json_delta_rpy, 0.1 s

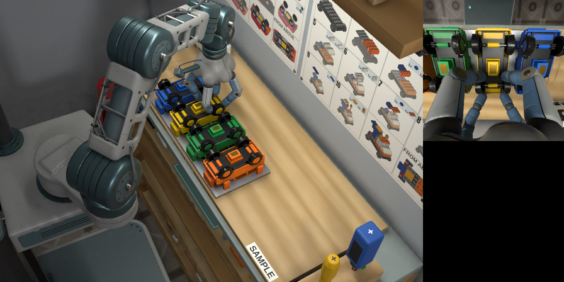R 466 80 100, -2 0 -100, 64 77 -2, 48, tips 0 -34 157, 35 0 157, 0 33 157, -34 0 157. Base. Camera 51 -813 1135, 26 57 -78, 91 -42 0

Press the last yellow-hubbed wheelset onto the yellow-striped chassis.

{"arm": {"position": {"x": 0.4, "y": -0.1, "z": 1.8}, "grip": 0.21}}
